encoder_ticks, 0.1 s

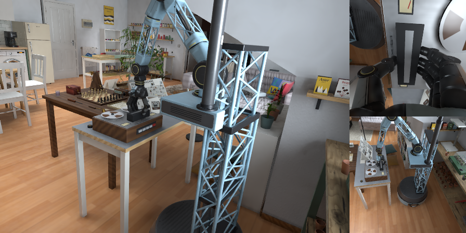R joints 1 35 1 128 -2 17 -4, 556 6 149, 0 0 -100, 99 12 0, 48, tips 0 -37 175, 30 35 178, 0 35 178, -30 35 178. Torso joints 592. Base. Camera -507 1002 630, 57 -75 -33, -78 -63 8
2055,2448,2064,3507,2024,2238,2001,48,0,-37,175,30,35,178,0,35,178,-30,35,178,592,0,0,2048

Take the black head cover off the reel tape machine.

2057,2424,2066,3508,2025,2262,2000,33,0,-13,169,30,21,175,0,21,175,-30,21,175,592,0,0,2048
